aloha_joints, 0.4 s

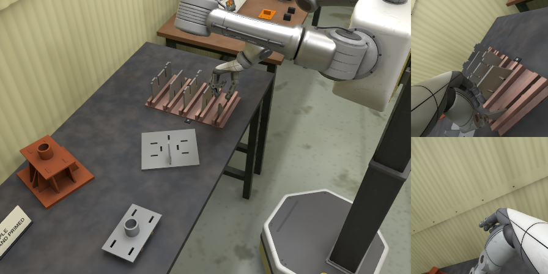R joints 55 30 -3 105 -124 77 -110, 655 -34 503, 13 88 -46, 99 -10 10, 104, tips 9 -10 133, 25 112 135, 7 113 135, -11 113 131. L joints 93 39 -106 120 -126 90 -68, 489 153 115, -6 33 -94, -98 -18 0, 22, tips 15 -31 134, 26 -70 135, 7 -70 135, -11 -43 71. Torso joints 811. Camera -120 1122 1037, 41 -58 -71, -82 -58 0
[1.628, 0.676, -1.851, 2.098, -2.200, 1.578, -1.188, 0.22, 0.015, -0.031, 0.134, 0.026, -0.070, 0.135, 0.007, -0.070, 0.135, -0.011, -0.043, 0.071, 0.962, 0.525, -0.054, 1.828, -2.158, 1.336, -1.925, 1.00, 0.009, -0.010, 0.133, 0.025, 0.112, 0.135, 0.007, 0.113, 0.135, -0.011, 0.113, 0.131, 0.811]

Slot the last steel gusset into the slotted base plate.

[1.577, 0.662, -1.884, 2.073, -2.261, 1.561, -1.171, 0.10, 0.017, -0.037, 0.134, 0.026, -0.063, 0.135, 0.007, -0.062, 0.135, -0.011, -0.043, 0.071, 0.962, 0.525, -0.055, 1.827, -2.158, 1.335, -1.925, 1.00, 0.009, -0.010, 0.133, 0.025, 0.112, 0.135, 0.007, 0.113, 0.135, -0.011, 0.113, 0.131, 0.811]
